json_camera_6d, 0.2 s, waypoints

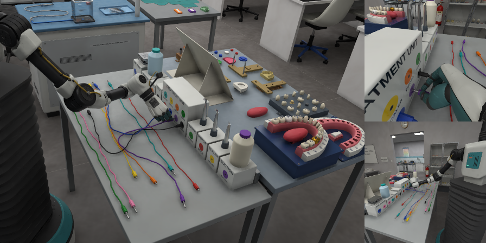R -58 -18 1720, 43 56 70, 45 54 -71, 0, tips 15 40 122, 17 54 123, 7 44 68, -10 42 60, -22 40 54. Base. Camera 1022, 9 -82 -57
{"arm": {"position": [-0.058, -0.018, 1.720], "rotation": [0.779, -0.626, 0.019, 0.451, 0.540, -0.710], "gripper": 0.000, "thumb": [0.015, 0.040, 0.122], "index": [0.017, 0.054, 0.123], "middle": [0.007, 0.044, 0.068], "ring": [-0.010, 0.042, 0.060], "little": [-0.022, 0.040, 0.054]}, "base": [0.000, 0.000, 0.000]}

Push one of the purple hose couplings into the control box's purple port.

{"arm": {"position": [-0.059, -0.016, 1.722], "rotation": [0.781, -0.625, 0.020, 0.451, 0.541, -0.710], "gripper": 0.015, "thumb": [0.015, 0.025, 0.125], "index": [0.015, 0.067, 0.126], "middle": [0.007, 0.044, 0.070], "ring": [-0.010, 0.041, 0.063], "little": [-0.021, 0.040, 0.058]}, "base": [0.000, 0.000, 0.000]}
